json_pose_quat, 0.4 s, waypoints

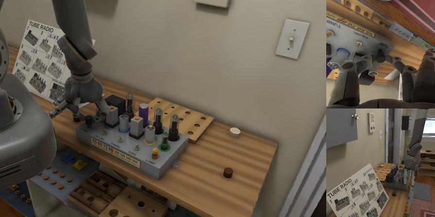R 370 260 92, 14 22 -97, -69 72 6, 21, tips 0 -23 174, 30 121 161, 0 21 177, -30 121 160. Base. Camera 53 -463 610, 57 63 -52, 77 -63 7
{"arm": {"position": [0.370, 0.260, 0.092], "rotation": [0.108, -0.366, 0.921, 0.075], "gripper": 0.021, "thumb": [0.000, -0.023, 0.174], "index": [0.030, 0.121, 0.161], "middle": [0.000, 0.021, 0.177], "ring": [-0.030, 0.121, 0.160]}, "base": [0.000, 0.000, 0.000]}

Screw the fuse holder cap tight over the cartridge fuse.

{"arm": {"position": [0.371, 0.261, 0.092], "rotation": [0.128, -0.028, 0.991, 0.032], "gripper": 0.004, "thumb": [0.000, -0.008, 0.169], "index": [0.030, 0.110, 0.169], "middle": [0.000, -0.003, 0.167], "ring": [-0.030, 0.110, 0.169]}, "base": [0.000, 0.000, -0.001]}
